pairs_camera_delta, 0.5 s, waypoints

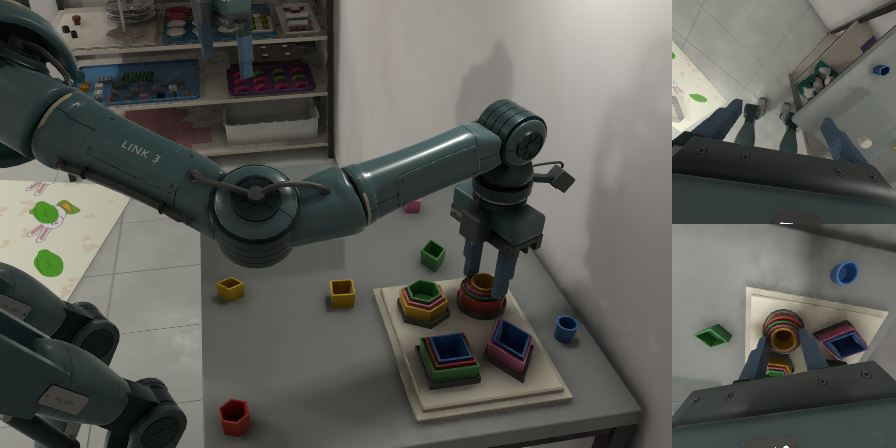R 195 69 850, 0 82 57, 54 48 -69, 41. L -189 -282 1128, 0 81 58, 65 44 -62, 110. Base. Camera 612, 0 -81 -58

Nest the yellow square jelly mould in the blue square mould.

R: position x=-3 y=-6 z=-4 rotation rx=+0.0 ry=+0.0 rz=+0.1 | L: position x=+0 y=+0 z=+0 | base forward=+0 left=+0 turn_left=+0.0
